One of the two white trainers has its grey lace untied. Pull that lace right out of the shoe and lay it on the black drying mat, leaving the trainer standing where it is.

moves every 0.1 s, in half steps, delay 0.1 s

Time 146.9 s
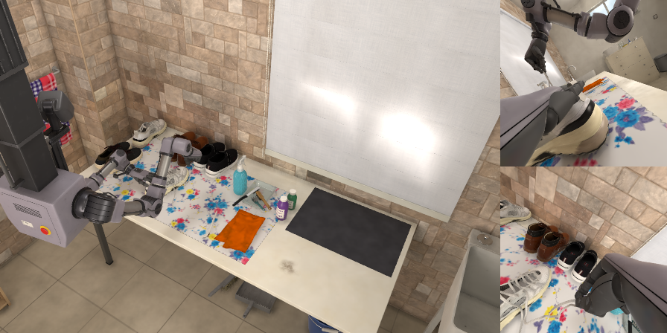C539 R424834666485599504546503589000t514540625i520547624m505545563r488543556l472540551e387835587 L363879663541587471416548526030t556396574i530356596m505347602r480355597l456379586e292840613

R532600487500494500500 Li498507508r502512512l501504504
R523576488500494498500 Li498507508r502512512
R511538493 Li498506507r502512512l501503503
Li498507508r502512511
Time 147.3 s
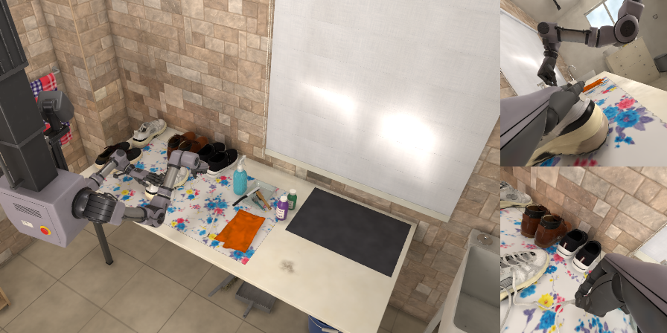C539 R431852664486599503542504591000t514540625i520547624m505545563r488543556l472540551e391841578 L363879663541587471416548526030t556396574i530357597m505347602r480355598l456380587e292840613

R496502498 Li498507508r502512511l501502503
Li498508508r502512511l501502503
Li498507508r502512511l501502503
Li498508508r502511511l501502502
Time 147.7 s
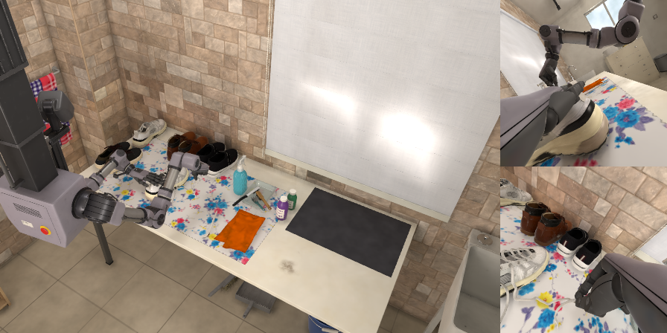C539 R431853664486599503542503591000t514540625i520547624m505545563r488543556l472540551e391842578 L363879663541587471416548526030t556396574i530357597m505347602r480356598l456379587e292840613

Li498507507r502511511l501501502
Li498508508r502511511l501501502
Li498507507r502512511l501501502
Li498507508r502512511l501502502
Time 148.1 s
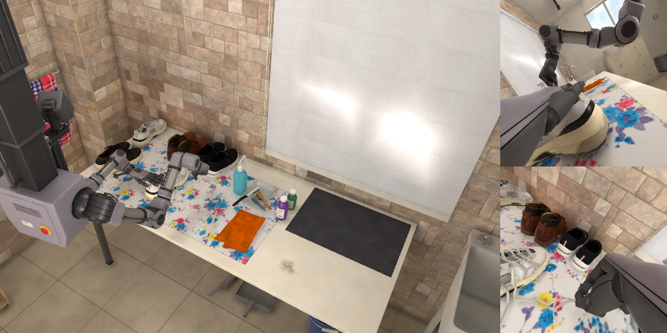C539 R431853664486599503542503591000t514540625i520547624m505545563r488543556l472540551e391842578 L363879663541587471416548526029t556396574i530358598m505347602r480355597l456377585e292840613

Li498506507r502512511l501502503
Li498506507r502512511
Li498507507r502512512l501502503
Li498507507r502512512l501504505
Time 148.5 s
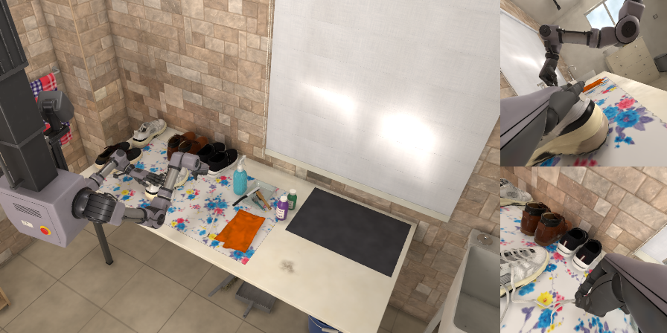C539 R431853664486599503542503591000t514540625i520547624m505545563r488543556l472540551e391842578 L363879663541587471416548526030t556396574i530357597m505347602r480356597l455376584e292840613

Li498506507r502512512l502505505
R498510496502500500500t502514494i499487493m500500501r500499501l500500501 Li498506507r502512511l502505506
R499520494504500498500t501501498i500502499m500499505r500498504l500499504 Li498506507r502512511l502504504
R501528492504502498500t501488500i502518502m500500506r500498506l500500506 Li498507507r502512511l501502502
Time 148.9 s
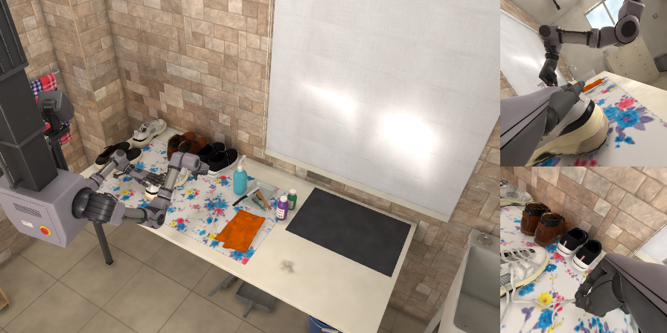C539 R431854664486599503542503591000t514540624i520547624m505545563r488543556l472540551e391842578 L363879663541587472416548526030t556396574i530357597m505347602r480355598l456378586e292840613

R501530492504502498500t501484500i502522501m500498508r500497507l501498507 Li498507507r502511511l501502502
R501530492506500499500t501482501i502522501m500499507r500498507l500498505 Li498507507r502511512l501502502
R499532492506500497500t500491500i501510500m500500505r500499505 Li498506507r502512512
R499522492t500497500i500503500 Li498507508r503512512l501502503
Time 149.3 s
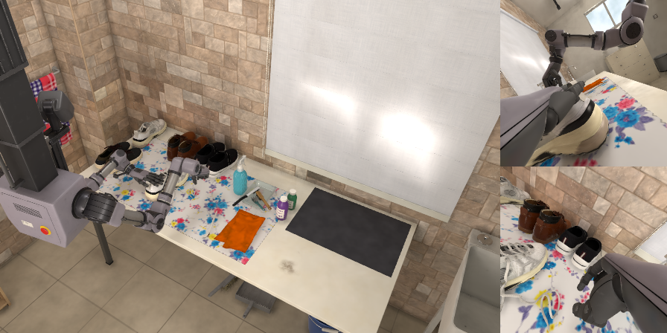C539 R432860663488599508542498591018t515524624i523570625m505543573r489539565l473538559e390846572 L363879663541587471416548526029t556396574i530357597m505347602r480355597l456378585e292840613

R498512496502500498500t500501500i500499500 Li498507508r503513512l501502502
R501498506510500499500 Li498506508r503512512l501502503
R504488519525500497500i500499500 Li498506507r502511511
R499468526522502498500 Li498507508r502512511l501502503
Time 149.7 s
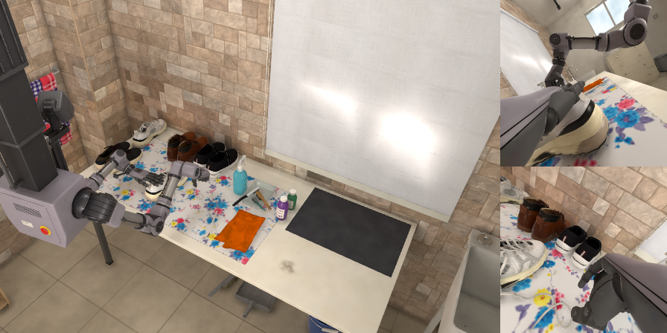C539 R433861664490599513542492590019t515523624i523570626m505544574r489540566l473538559e391847570 L363879663541587471416548526030t556396574i530355596m505347602r480355597l456378586e292840613

R485446529508504505500 Li498508509r502511511l501502502
R460442536495506511500t500503500i500497500 Li498508509r502511511
R436462537486508515500t500507500i499493500 Li498508509r502511511l501502502
R413486537482510514500t500510500i499490500 Li498508509r502512511l501502502
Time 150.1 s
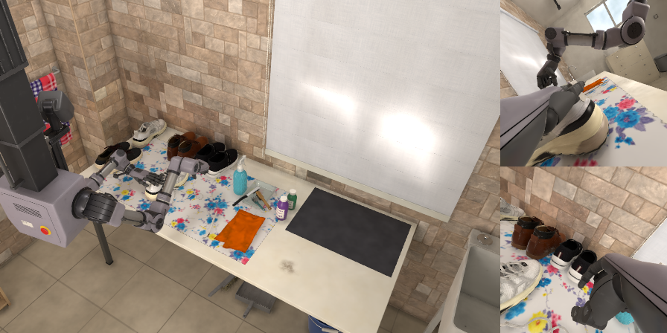C539 R430852670487597519545488589018t515524624i522569626m505544574r489540566l473538559e389844576 L363879663541587471416548526030t556396574i530356596m505347602r480355598l456378586e292840613

R401498540480510514500t500503499i500497499r500500499 Li498508509r502511511l501502503
R395506541478510514500t501509498i500491497m500500498r500501498l500500499 Li497509509r502512511l501502503
R395508541478510514500t500501500i500498500m500500501r500501500l500500501 Li497509509r502511511
R420506530483508510500t500501501m500500501r500500501 Li498508508r502512511l501502502
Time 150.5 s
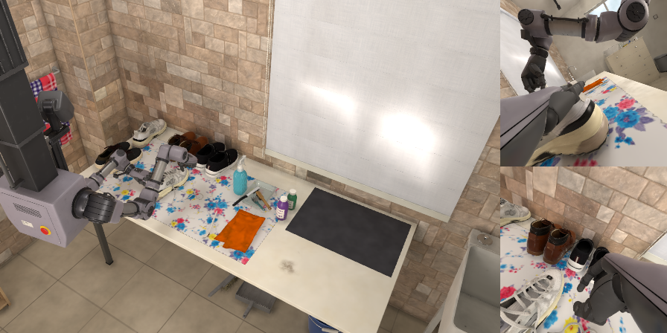C539 R409850680477597506552507585003t515533623i522559624m505544573r489540565l473538559e371836592 L363879663541587471416548526030t556396574i530357597m505347602r480355598l456378585e292840613

R458504514t499497501i500503501l500500501 Li498507507r503512511l501502503
Rt500507498i499494498m500500499r500500499l500500499 Li498507508r503512511
R498502496t500501500i500499500m500499500r500500499l500500499 Li498508508r503512511l501502503
Rt501504499i500496499m500500499 Li498507508r503512511l501502503
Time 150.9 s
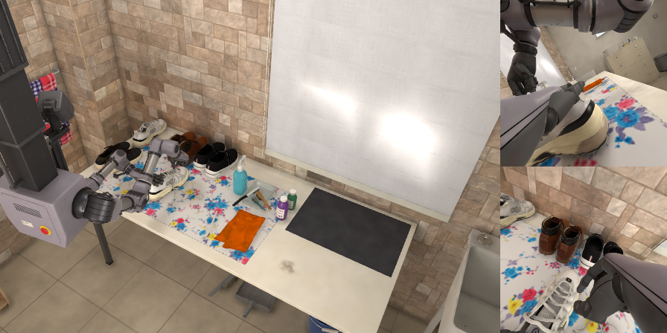C539 R401851683474597501554514583000t515535623i521557624m505544574r489540566l473538559e368834595 L363879663541587471416548526029t556396574i530358598m505347602r480356597l455376584e292840613

Rt501508498i499493498m500500497r500500498l500500498 Li498506507r503512512l501503504
R482522500496502504500t501513496i499488495m500500497r500500497l500500497 Li498506507r502511511l501504504
R457550505491504507500t499496502i500505502m500500501r500500501l500500501 Li498507507r502511511
R451566505489504507500 Li498507508r502511511
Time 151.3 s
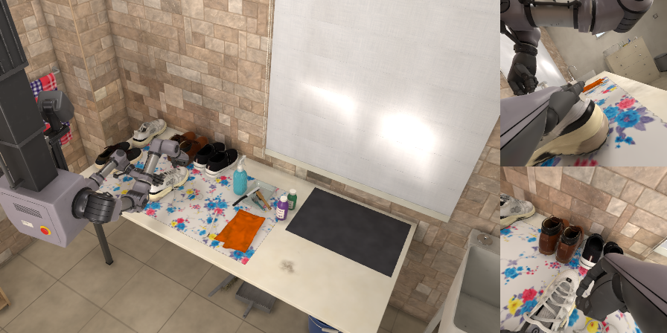C539 R399853683472596499555516582000t515541622i521551623m505544571r489540563l473538557e366834595 L363879663541587471416548526030t556396574i530356597m505347602r480356598l456378585e292840613

R468564503t500493502 Li498507508r503511511l501503503
R486550500 Li498507508r503512511l501503503
R494536497 Li498508508r503512512l501503503
R496522496 Li498507508r503511511l501502502
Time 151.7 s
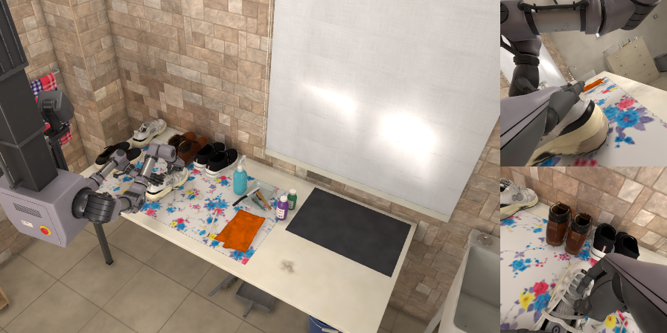C539 R393865684470595496555521581002t516534624i522559626m505544574r489540566l473538559e363835594 L363879663541587471416548526030t556396574i530356596m505347602r480355597l456379586e292840613

Li498508508r503511511
Li498507508r503512512
Rt498500500i500499500 Li498508508r503512512
Rt499504500i500495500 Li498507508r503512512l501501502
Rt499505500i500494500 Li498507508r503512512l501501502
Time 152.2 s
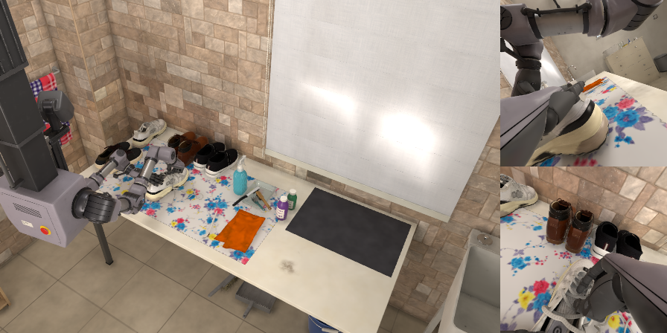C539 R393866684470595496555520581002t516534624i522559626m505544574r489540566l473538559e363835594 L363879663541587471416548526030t556396574i530357597m505347602r480355597l456379586e292840613

Ri500494500 Li498507507r503512512l501502503
Rt499505500i500494499 Li498508508r503512512l501502503
Rt499505500i500494499 Li498508508r503512511l501502503
Rt499506499i500494498 Li498507508r503512511
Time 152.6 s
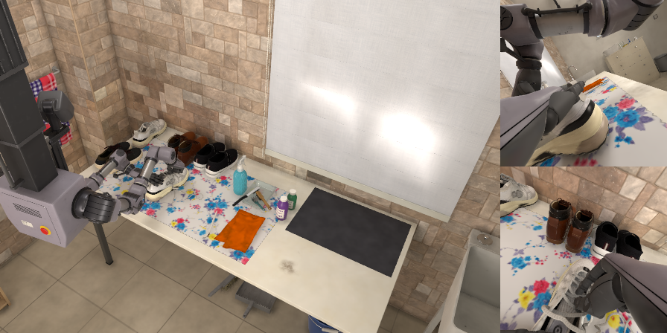C539 R393866684470595496555520581000t516538625i521553626m505544574r489540566l473538559e363836594 L363879663541587471416548526029t556396574i530358598m505347602r480355597l456378585e292840613

Rt499509499i500494498 Li498507508r503512511l501503503
Li498507508r503512511l501503504
Rt499507497 Li498507507r503512511l501502503
Rt500515495i499487495m500500498r500500498l500500498 Li498507508r503512512l501503503
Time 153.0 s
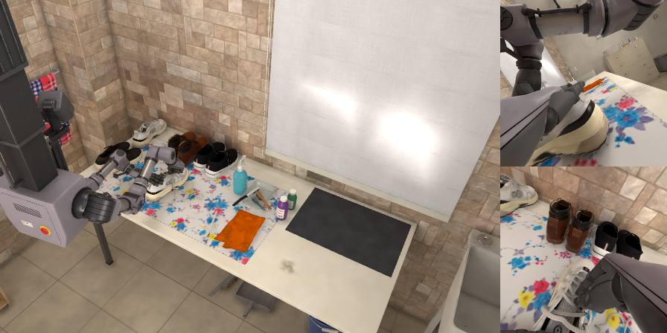C539 R393866684470595496555520581000t516539626i521552626m505544574r489540566l473538559e363836593 L363879663541587471416548526030t556396574i530357597m505347602r480356597l456378585e292840613

Rt501521492i498480492m500500497r500500497 Li498507507r503512512l502505505
Rt501522492i498480491m500500497l500500497 Li498506507r503512512l502505505
Rm500500497r500500497 Li498507508r503512512l501502503
Rt501523491i498481491m500500497r500500497l500500498 Li498506507r503512512l501502503
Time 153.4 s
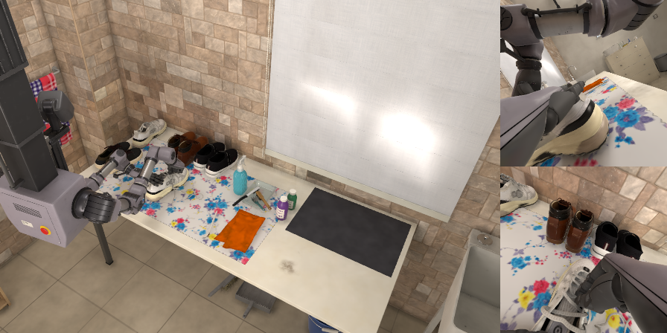C539 R393866684470595496555520581000t516540626i521550626m505544571r489540563l473538557e363836593 L363879663541587471416548526030t556396574i530357597m505347602r480355598l456379586e292840613

Rm500500497l500500498 Li498507508r503512511l501502502
Rm500500497r500500497l500500498 Li498507508r503512511l501502502
Rm500500497l500500498 Li498507508r503512511l501502502
Rm500500497r500501497l500501498 Li498507508r503512511l501502502
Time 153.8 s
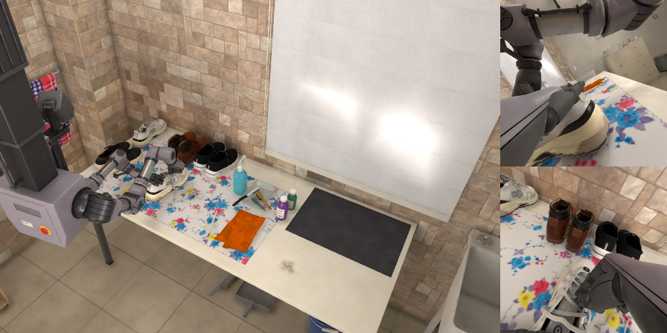C539 R393866684470595496555520581000t516540625i521550626m505544567r489540559l473538554e363836593 L363879663541587471416548526030t556396574i530356596m505347602r480355597l456378585e292840613

R502494496m500500497l500501498 Li497508509r503512511l501502503
R509480495500502502500r500501498l500501498 Li497509509r503512511l501502503
R513470493m500501498r500501499 Li497509509r503512512l501502503
R517464494r500501499l500501499 Li497508508r503512512l501503503
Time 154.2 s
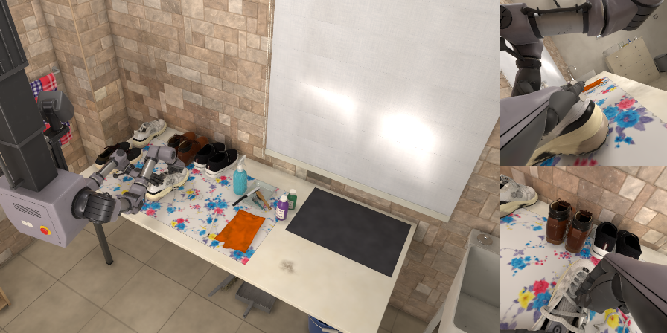C539 R394864684469595497556521580000t516540625i521550626m505544564r488541557l473539552e364835594 L363879663540587471416548526030t556396574i530357597m505347602r480356597l456378585e292840613

R513474493r500501499 Li498507507r503512512l501503503
Rt502519493i499483492r500501499l500501499 Li498507508r503512512l501503503
Rt502517494i499485493l500501499 Li498507508r503512512l501502503
Rt502519493i499483492 Li498507508r503512512l501502503
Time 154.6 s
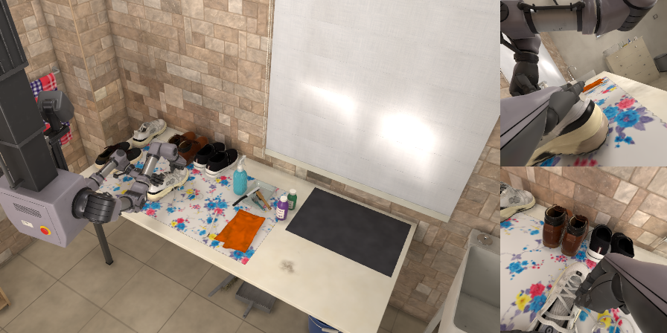C539 R396860684469595497556521580000t515541625i521550626m505545563r488542556l472539551e366834595 L363879663541587471416548526029t556396574i530358598m505347602r480355597l456378585e292840613

Rt502521492i498480491 Li498507508r503512512l501502503
Li498507508r503512512l501503503
Li497508508r503512512
R498500496 Li497508508r503512512l501503503
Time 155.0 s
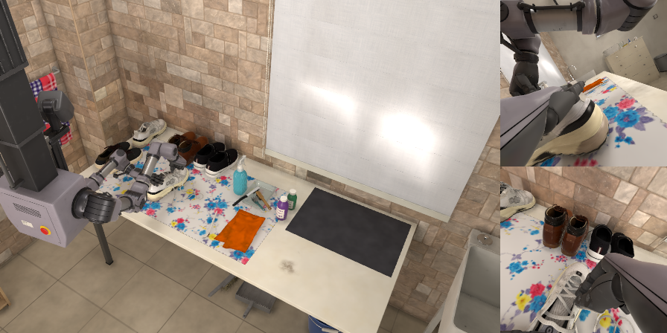C539 R396860684469595497556521580000t515541625i521550626m505545563r488543555l472540550e366834595 L363879663541587471416548526030t556396574i530356596m505347602r480355598l456378585e292840613

Li497508508r503512511
R498502496502500498500t502520492i499482491 Lt497499500i498507507r503512511l501502503
R499506494511500491500t501510496i499491496m500499503r500499503l500499503 Li498507507r503512511l501502503
R497510494517500488500t500495499i501509501m500500506r500499506l501497506 Lt495498500i498506507r503512512l501502503
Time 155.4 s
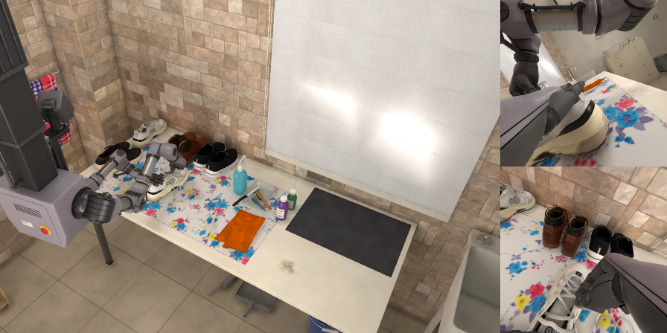C539 R396860684471596498556519580000t515541625i521550626m505545563r488543556l472540551e365834595 L363879663541587471416548526029t556396574i530358598m505347602r480355597l456378585e292840613

R495510493511500491500t500487499i502517501m500499510r500498509l500499505 Li498506507r503512512l501503503
R496504496507500495500t500485499i501516499m500499508r500498507l500499505 Li498506507r503512512l501503503
R502494498513500491500i501510499m500500505r500499505l500500504 Li498506507r503512512l501503503
R506488499517500488500t500503500i500495499m500500502 Li498507507r503512512l501502503
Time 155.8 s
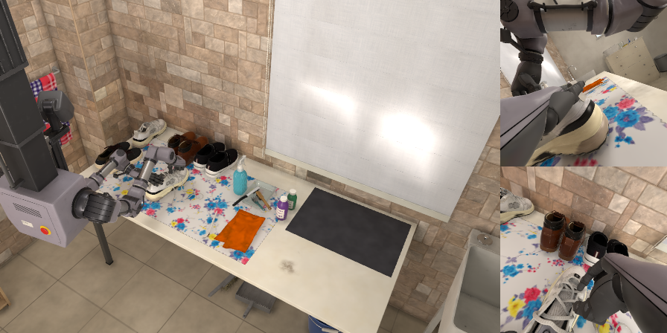C539 R397860684477597507557508582010t515529624i522565625m505543573r489540565l473538557e362838591 L363879663541587471416548526030t556396574i530357597m505347602r480355597l456378586e292840613

R510482497513498491500r500500501 Li498507508r503512512l501502503
R515476496502496500500 Lt495499500i497507508r503512512l501502503
R521466494487496509500i500497500 Li498506507r503512512l501503504
R521464494481496512500 Li497507508r503512511l501503503
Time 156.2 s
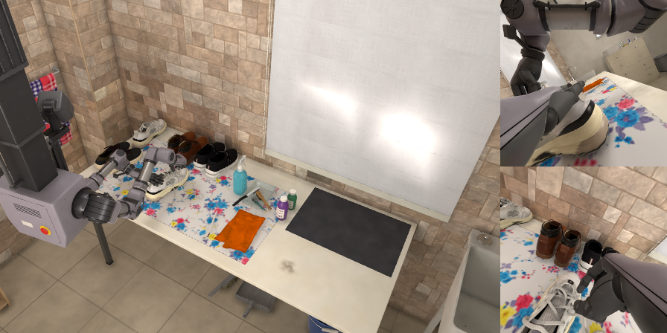C539 R400856684481597512556501583003t515534624i522559625m505543574r489540566l473538559e362840589 L363879663541587471416548526030t556396574i530356596m505347602r480355598l456377585e292840613

R511478495487496509500 Lt498499500i497507508r503512511l501502503
R501496494 Lt499499500i497507508r503512511l501502502
R494504495498500502500 Li497508508r503512511l501503503
Lt495498500i497507508r503512511l502506506
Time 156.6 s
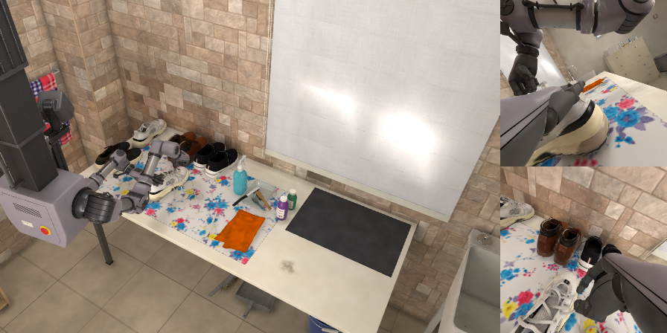C539 R402851683476597504554510584002t515534624i521558625m505543574r489540566l473538559e368835594 L363879663541587471416548526030t557397574i530357597m505347602r480356598l455376584e291840613

Li498507507r503511511l502504504
Li498506506r503511510l502507507
Li498506506r503511510l501504503
Li498505505r503510509l502507506
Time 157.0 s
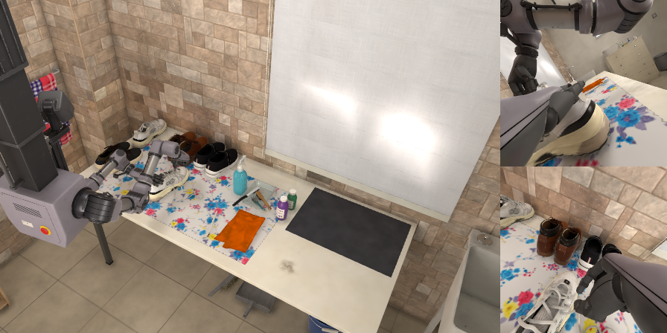C539 R402851683476597504554510583002t515534624i521558625m505543574r489540566l473538559e368834594 L363879663541587473417548527029t557396574i530359599m505347602r480357599l456378586e292840613

Li498505505r503510510l501503501
Li498505506r503511511l501502501
Li498506506r503511511l501500500
Li498506506r503511511l500499499
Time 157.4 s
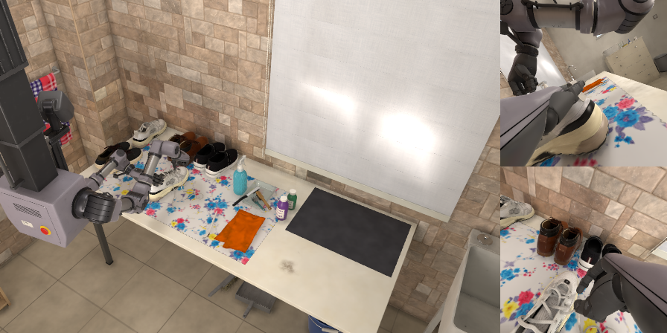C539 R402851683476597504554510583002t515534624i521558625m505543574r489540566l473538559e368835594 L363879663541587471416548526029t556396574i530357597m505347602r480355597l456380586e292840613

R496504496 Lt495499501i498505506r503511511l500499499
R478522498491500507500 Li498505506r503511512l500499499
R454548501478500514500 Li498505506r503512512l500499499
R451560503479500512500 Li498506507r503512512
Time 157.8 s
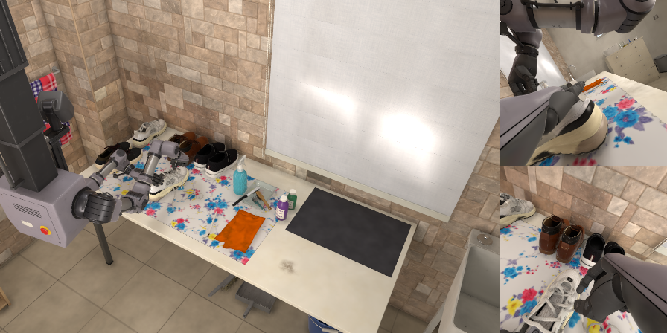C539 R398856683471596497554519582002t515534624i521558625m505543574r489540566l473538559e367833595 L363880663540587470416548526030t556397575i530356596m505347602r480354597l456378584e292840613

R468558502489500507500 Li498506507r503512512l501499500
R486548498 Li498506507r503512512l501500501
R494532495 Li497507508r503512512l501500501
R496520496 Li497507508r503512512l501502503
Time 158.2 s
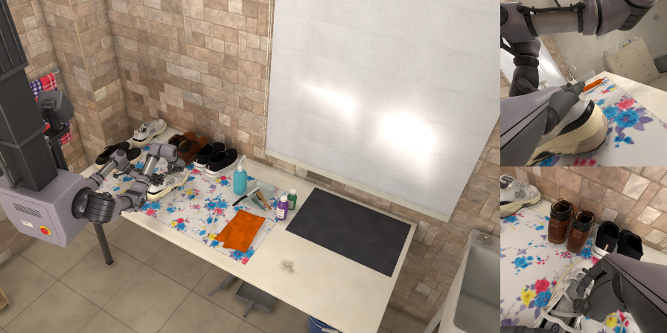C539 R394864684468594493553524581001t517535624i521558625m505543574r489540566l473538559e365833595 L363879663540587470416548526030t556397575i530356596m505347602r480354597l455377583e292840613

Lt495498499i497507508r503513512l501503504
R499506494t497499500 Li497507508r503513512l501503504
Rt497498500 Li497507508r503513512l501503504
Rt498502500i500497500 Li497507508r503513512l501503504
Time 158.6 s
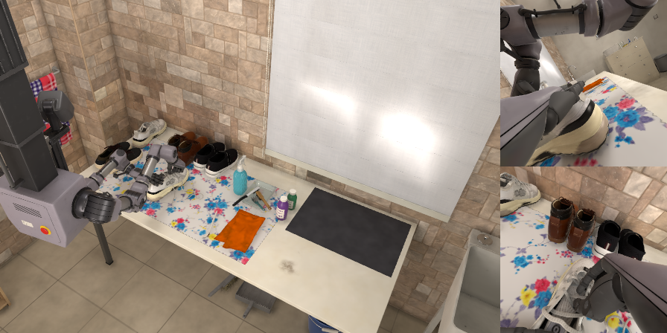C539 R394865684468594493553524581001t517535624i521558625m505543574r489540566l473538559e365834595 L363879663541587471416548526030t556396574i530356596m505347602r480355597l456378585e292840613

Rt498503500i499496500 Li497507508r503512512l501503504
Li497508508r503512512l502503504
Rt498504500i499495500 Lt495499501i497508508r503512512l501503504
Rt498504500 Li497507508r503512512l501503504
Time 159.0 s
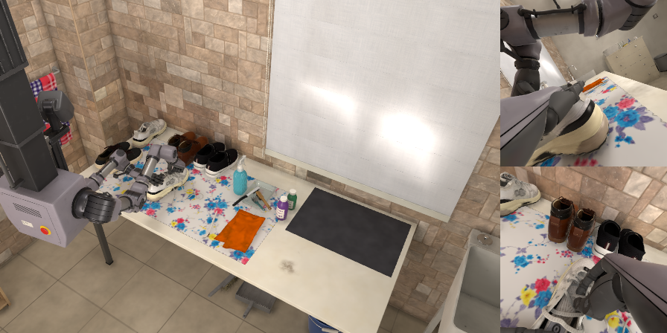C539 R393866684468594493553524581000t517537624i521555625m505543574r489540566l473538559e365834595 L363879663541587471416548526029t556396574i530357597m505347602r480355597l456377585e292840613

Rt498504500i499495500 Li497507508r503512512l501503503
Rt498505500i499495499 Li497507507r503512512l502504504
Rt498506500i499495499 Li497507507r503512511l502504504
Rt498508499 Li497506507r503512511l501503504
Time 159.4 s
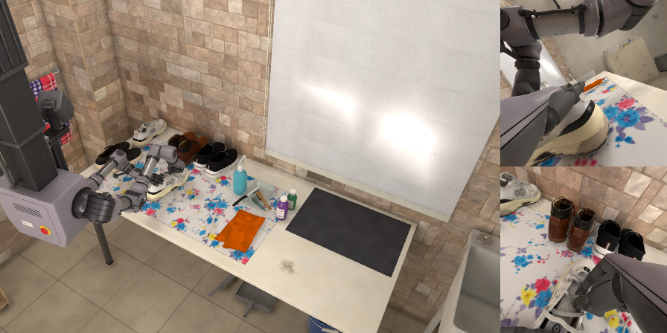C539 R393866684468594493553524581000t516538625i521551626m505543574r489540566l473538559e365834595 L363879663541587471416548526029t556397575i530358598m505347602r480355598l456378586e292840613

Rt499509499i500496499 Li497506507r503512512l502503504
Rt499511496i499492497 Lt495498499i497506507r503512512l501503504
Rt500517494i499486494m500500497r500500497l500500498 Li497506507r503512511l501503504
Rt501522491i498479491 Li497506507r503512511l501503503
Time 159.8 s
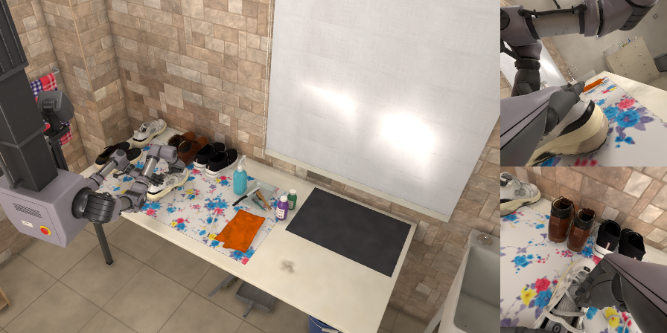C539 R393866684468594493553524581000t516539626i521550625m505543574r489540566l473538559e365834595 L363879663541587471416548526030t556396574i530357597m505347602r480356598l456378585e292840613

Rt501523491m500500497r500500497l500500497 Lt496498500i497507507r503512511l502504504
Rm500500497r500500497 Li497507508r503512511l502505505
Ri499481491m500500497r500500497l500500498 Li497507508r503512511l501503503
Rm500500497r500500497l500500498 Lt495499500i497506507r503512511l501503503
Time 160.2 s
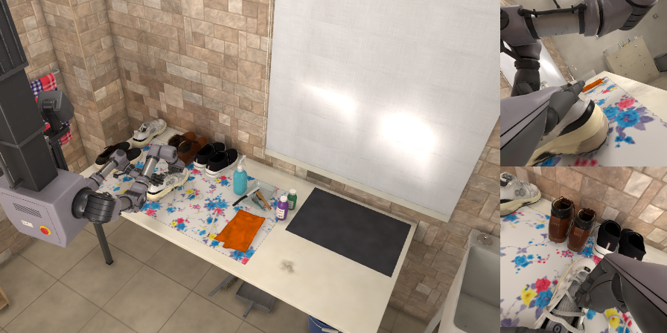C539 R393866684468594493553524581000t515540626i520548625m505544569r489540561l473538556e365834595 L363879663541587471416548526030t557396574i530356596m505347602r480356597l456379586e292840613

Rm500500497r500500497l500500498 Li497507508r503512512l501503503
Rt502524491m500500497l500501498 Li497507508r503512512l501502502
Rm500500497r500501497l500501498 Lt495499501i497507508r503512512l501501502
Rm500500497l500501498 Lt494498501i497507508r503512512l501501502
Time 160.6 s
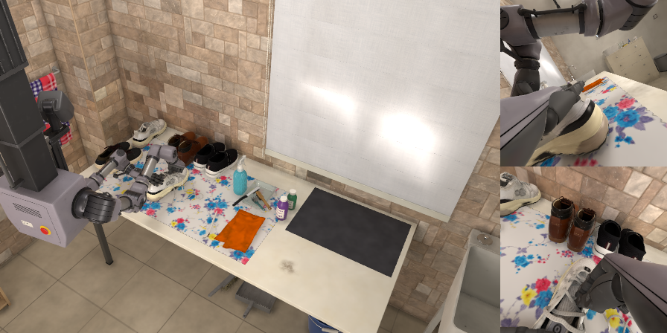C539 R393866684468594493553524581000t515539626i520547625m505544566r489540558l473538554e365834595 L363879663540587471416548526030t556396574i530356596m505347602r480355597l456379586e292840613

Rl500501498 Li497507508r503512512l501502503
R505500494m500501498r500501499 Lt495498500i497507508r503512512l501503503
R511488493l500501499 Li497508508r503512512l501503503
R515474492m500501499r500502499l500501499 Li497508508r503512512l501502503
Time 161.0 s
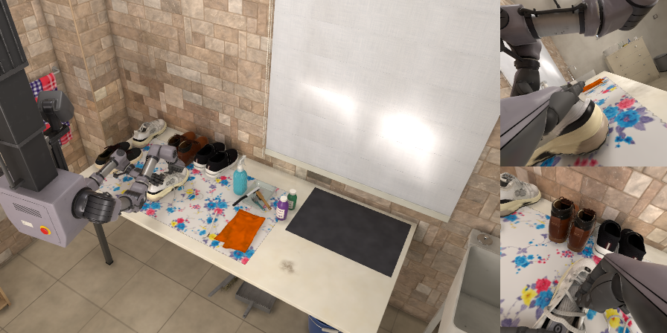C539 R393865684468594492553524581000t514540626i520547624m505544563r488542556l472540552e365834595 L363879663540587471416548526030t556396575i530356596m505347602r480355597l456378586e292840613

R519466490 Lt495499500i497508508r503512512l501503504
R519466490 Li497507508r503512512l501503504
R511482491t504521492i498484492 Li497506507r503512511l501503504
Lt498499500i497507507r503512511l501503504
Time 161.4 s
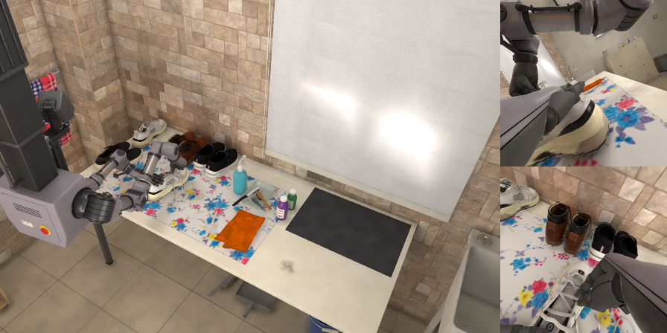C539 R396860683468594493553524581000t512543625i520547624m505545563r488543556l472540551e367832596 L363879663541587471416548526030t556397575i530358598m505347602r480355598l456377585e292840613

Rt505520492i498483491 Lt499499500i497506507r503512511l501503503
Lt499499499i498506506r503512511l502505505
Lt495498499i498505506r503512511l502504504
Li497506506r503512511l501503503
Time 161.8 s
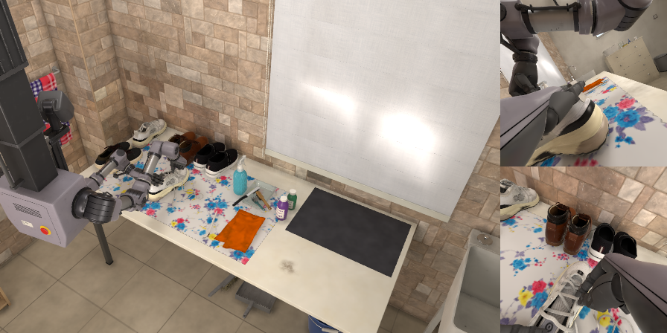C539 R396859683468594492553524581000t511544624i520547624m505545563r488543556l472540551e367832596 L363879663541587471416548526029t557396574i530358598m505347602r480355597l456379586e292840613

Li498505506r503512511l501503503
R501500494 Lt495499501i497506507r503512512l501503504
R513498491502496498500t506518493 Li498505506r503513512l502503504
R528498487507492495500 Li497506507r503513512l502503504
R538504486509490493500 Li497506507r503512512l501502503
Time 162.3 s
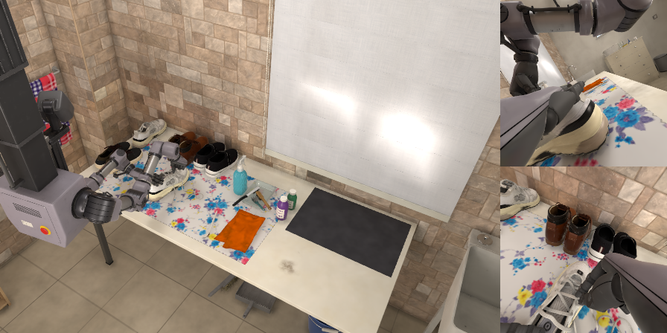C539 R398860683470595493551522583000t511545624i520547625m505545563r488543556l472540551e368833595 L363879663540587471416548527030t556397574i530356597m505347602r480356597l456378585e292839613

R540510486507490493500 Li497506507r503512512l501502503
R530506487505494494500 Li497506507r503512512l501503503
R517500490 Lt496498500i497506507r503512512l501503504
R509498491500500498500 Li497506507r503512512l502503504
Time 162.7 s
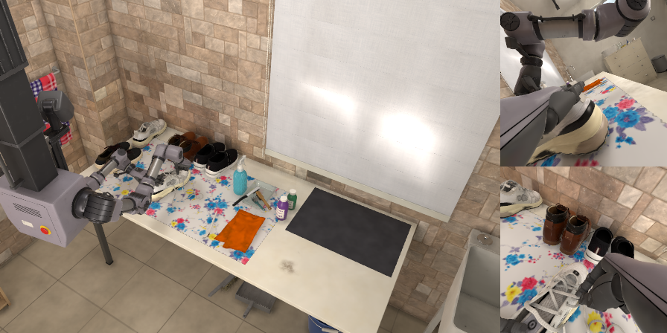C539 R403861682473596496547517586000t511546624i520547625m505545563r488543556l472540551e371835593 L363879663539587470416547528030t556397575i530356596m505347602r480355597l456377584e292838614

Li497506507r503513512l502504505
Li497506507r503513512l502503504
Li497506506r503513512l502503504
Li497506506r503512512l502504504
Lt494498500i497507507r503512512l502504504
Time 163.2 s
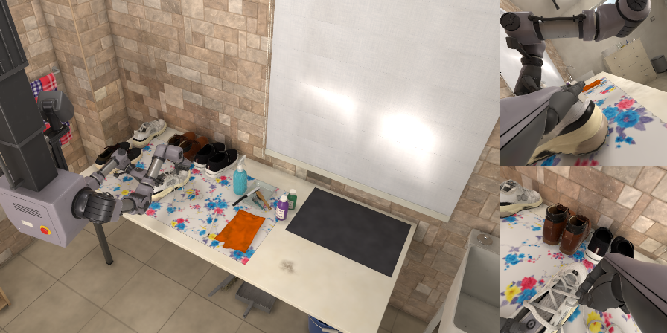C539 R403861682473596495547518586000t511546624i520547625m505545563r488543556l472540551e371835593 L363879663539587470416547528030t557396574i530357597m505347602r480355597l455377584e292838614

Li497506506r503513512l502505505
Li497506506r503513513l502505505
Li498505505r503513513l502505506
Li498504505r503513513l502505506
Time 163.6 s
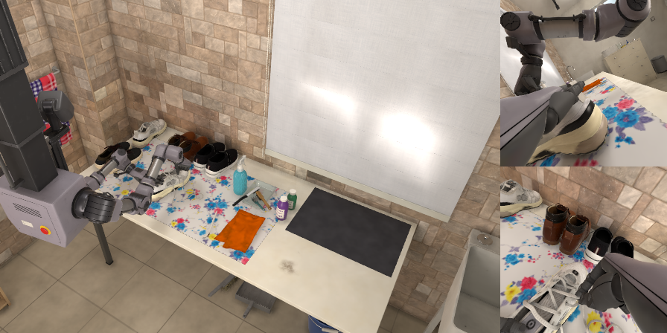C539 R403861682473596495547518586000t511546624i520547625m505545563r488543556l472540551e371835593 L363879663539587470416547527029t556396574i530359598m505347602r480355597l456379585e292838614

Li498504505r503514513l502505506
R502498496502504498500 Li498504505r503513513l502505505
R496498502506508497500 Lt494498500i498504505r503513512l502504505
R489498505509510495500t505512496i499487494m500500502r500499501l500499501 Li498504505r503513512l502504505
